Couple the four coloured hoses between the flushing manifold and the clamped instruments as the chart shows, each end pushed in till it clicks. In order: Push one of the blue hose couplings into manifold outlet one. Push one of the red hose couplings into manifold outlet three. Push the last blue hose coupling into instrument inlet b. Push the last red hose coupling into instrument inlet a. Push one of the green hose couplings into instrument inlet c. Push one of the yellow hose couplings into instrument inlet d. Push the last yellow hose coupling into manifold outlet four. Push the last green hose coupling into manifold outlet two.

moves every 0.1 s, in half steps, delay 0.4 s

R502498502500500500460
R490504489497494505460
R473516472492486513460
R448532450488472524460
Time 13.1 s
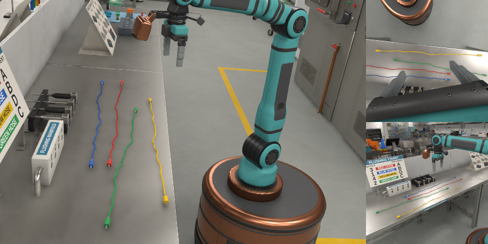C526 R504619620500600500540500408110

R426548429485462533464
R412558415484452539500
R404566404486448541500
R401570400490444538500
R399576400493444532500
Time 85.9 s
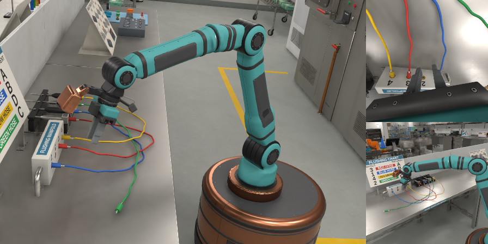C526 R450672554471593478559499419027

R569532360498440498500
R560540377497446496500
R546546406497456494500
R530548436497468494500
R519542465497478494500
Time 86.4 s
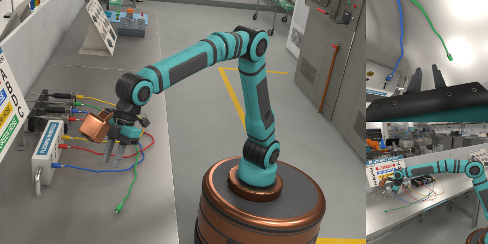C526 R468676523480593470588504454027

hold
R503510495
hold
R500498500
hold
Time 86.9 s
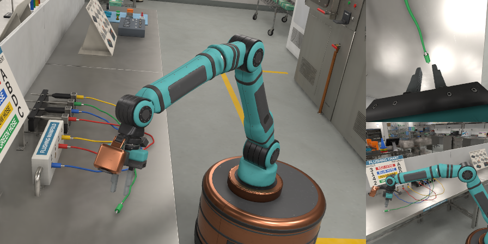C526 R476685507492593465598501478027

hold
hold
R500516502498502500500
R500536502498504502500
R499552504
R501552504
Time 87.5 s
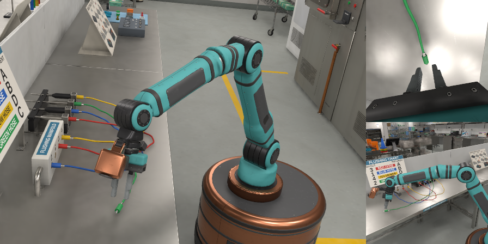C526 R476686506493593464598500480027

R501536504500502500500
R500520502
hold
hold
R500498502500500500474
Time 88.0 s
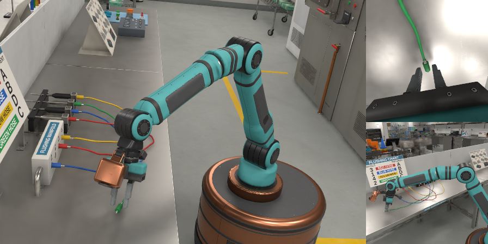C526 R475695506491593464597500478027

hold
hold
hold
hold
hold
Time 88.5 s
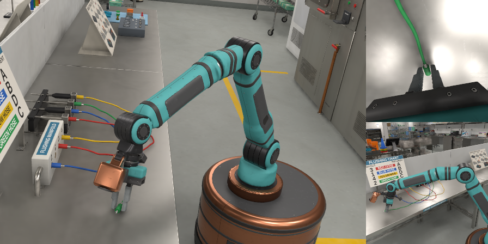C526 R475696506491593464597500477014

R495470509500508502500
R487444520501518504500
R468416543501538504500
R450408569501554504500
R431420590500568502500
R419440606498572498500
R411462615495574495500
R408480620493574493500
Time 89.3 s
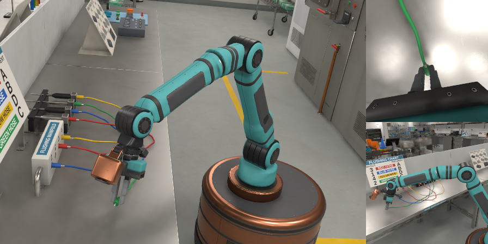C526 R472688510486593466594501465014

R406492622493576495500
R408502622495576497500
R407520616500574498500
R407536606502572500500
R407540579507566503500
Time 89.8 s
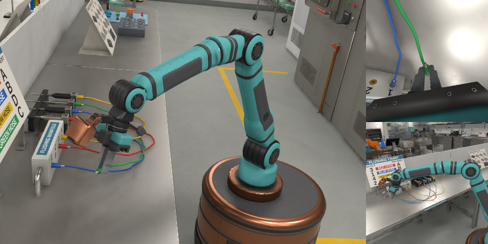C526 R455678531473593474565497424014

R409532553509556503500
R421518529509536503500
R439510514
R464502506
hold
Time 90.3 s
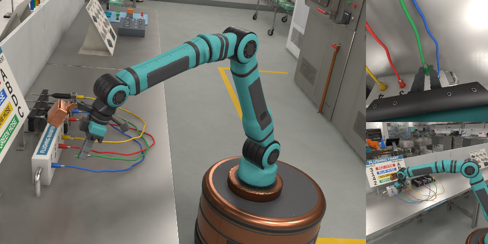C526 R437683552465593489520496402014

R494496503
hold
hold
R500498502500502500500
hold
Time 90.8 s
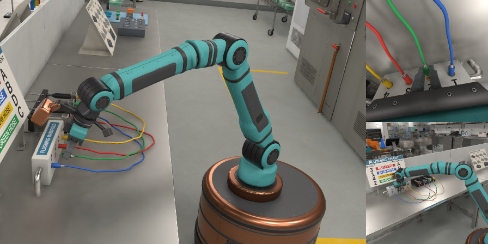C526 R427685554463593497508500400014

hold
hold
R496496501
R490496500500498500500
R486498500
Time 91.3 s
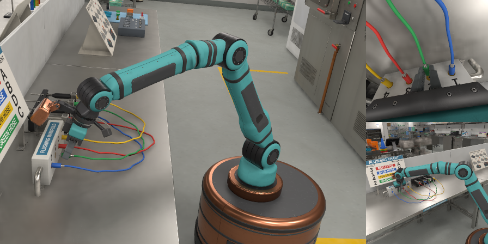C526 R426686554463593497507500400014

R486498500
R486498500
R486496500
R484496501
R482496501
R482496501
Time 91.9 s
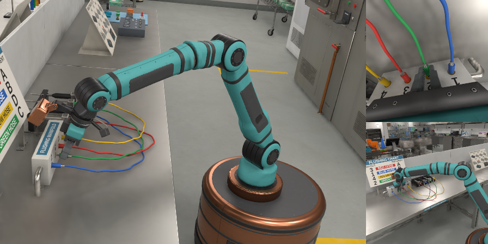C526 R424686554463593497508500400014

R484496501
hold
hold
R498496500
R502496502
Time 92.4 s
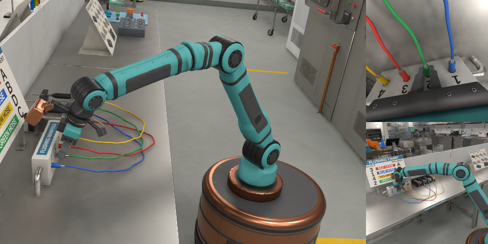C526 R423685554465594498508500400014

R504496501
hold
R502496502
hold
hold
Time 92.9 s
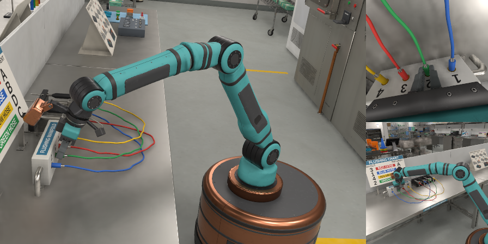C526 R422686554463593497508500400014

hold
hold
hold
hold
R502496502500500500513
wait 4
R498498502
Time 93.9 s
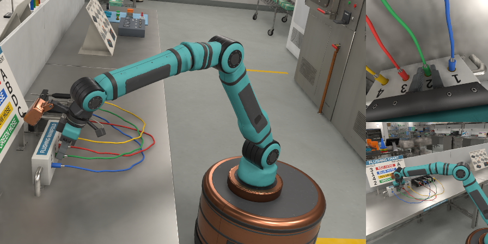C526 R422685554463593497508500400027

R505486503496500501500
R515468504492500499500
R533440505486500498500
R552414506481500495500
R570400507483500495500
R580396508
R584406509500500500500
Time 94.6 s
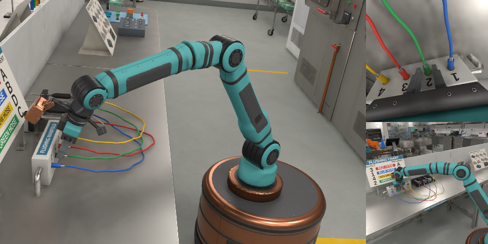C526 R424682554464593494508497400027

R580422510511500502500
R570438507517500503500
R557452505517500503500
R541466506514500502500
hold
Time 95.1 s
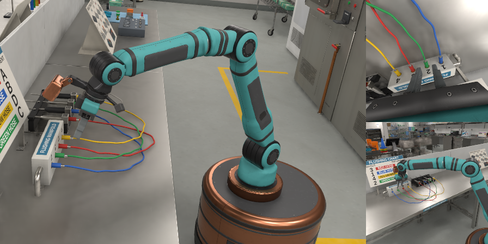C526 R439663555465593489508491401027

R511490504
hold
hold
hold
hold
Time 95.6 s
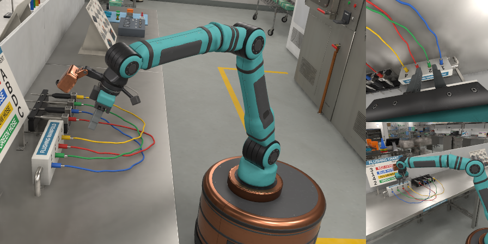C526 R447657556463593497508500400027

hold
hold
R502496502
hold
hold
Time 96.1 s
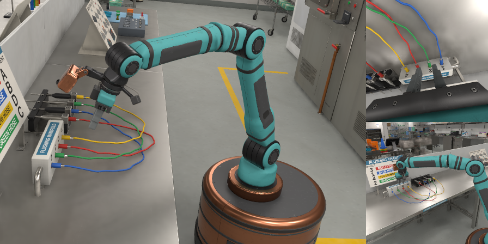C526 R447657556463593497508500400027

hold
hold
hold
hold
hold
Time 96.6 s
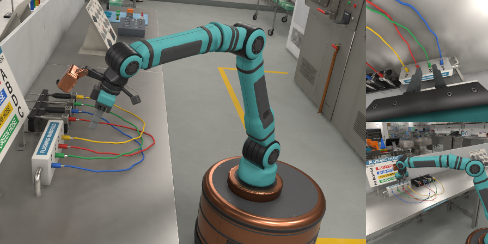C526 R447657556464593497508500400027

done
